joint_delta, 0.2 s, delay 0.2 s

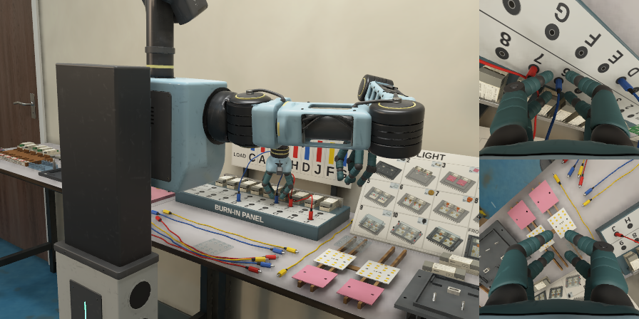R joints 98 84 -88 115 106 -104 -21, 361 -350 234, -17 12 -98, 58 82 0, 16, tips 19 -16 131, 19 16 131, -19 16 131, -19 -16 131. L joints 85 -5 -102 52 83 -78 1, 558 -31 87, 14 9 -99, -52 85 0, 16, tips 19 16 131, 19 -16 131, -19 -19 131, -19 16 131. Torso joints 704. Base. Camera -658 -723 504, 80 56 -22, 58 -82 3

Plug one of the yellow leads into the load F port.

R505500497500502498500499t500500500i500500500m500500500r500500500 L587523548543561419504501t500500500i500500500m500503500r500500500 T498 B500500500
